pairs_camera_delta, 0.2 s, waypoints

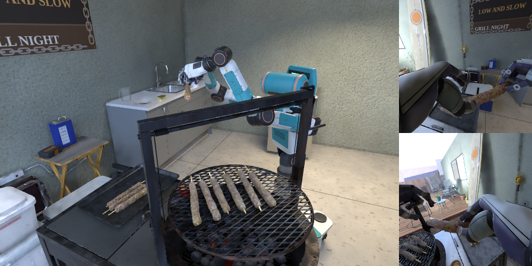R -68 -270 1291, 7 84 -53, -96 -9 -27, 12, tips 15 32 123, 23 59 122, 7 59 124, -8 30 76, -17 31 68. L -46 -248 1149, -20 49 85, 98 14 15, 45, tips 15 -17 122, 23 -77 123, 6 -77 123, -9 -31 78, -18 -32 71. Camera 781, -4 -92 -38

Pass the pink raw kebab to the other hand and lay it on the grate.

R: position x=+0 y=-1 z=+0 rotation rx=-0.2 ry=+0.0 rz=+0.0 grip=-12 thumb thumb_x=+0 thumb_y=+6 thumb_z=-2 index index_x=+0 index_y=+0 index_z=+0 middle middle_x=+0 middle_y=-4 middle_z=-1 ring ring_x=+0 ring_y=+0 ring_z=-1 little little_x=+0 little_y=+1 little_z=+0 | L: position x=-6 y=+17 z=-2 rotation rx=+0.6 ry=+1.3 rz=-2.4 grip=-1 thumb thumb_x=+0 thumb_y=+0 thumb_z=+0 index index_x=+0 index_y=+0 index_z=+0 middle middle_x=+0 middle_y=+0 middle_z=-1 ring ring_x=+0 ring_y=+0 ring_z=+0 little little_x=+0 little_y=+0 little_z=+1
